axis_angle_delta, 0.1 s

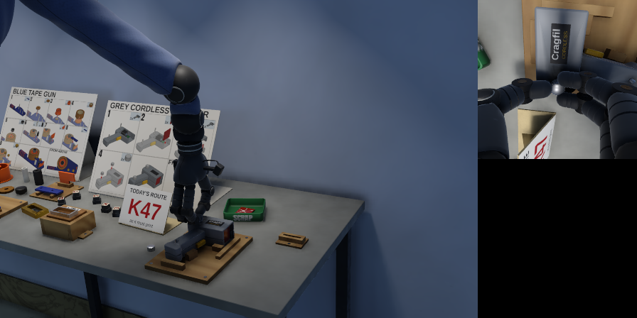R 598 -670 887, -1 0 -100, -80 61 1, 6, tips 0 -19 159, 15 9 160, -15 10 160. Camera -708 -585 1520, 93 -14 -34, -17 -98 -5

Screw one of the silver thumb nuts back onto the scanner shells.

position: 0.0 0.0 0.0; rotation: -0.02 0.01 -1.00 25.3; gripper: 0.0; thumb: 0.0 0.5 -0.2; index: 0.0 -0.5 -0.3; middle: 0.0 -0.4 -0.2
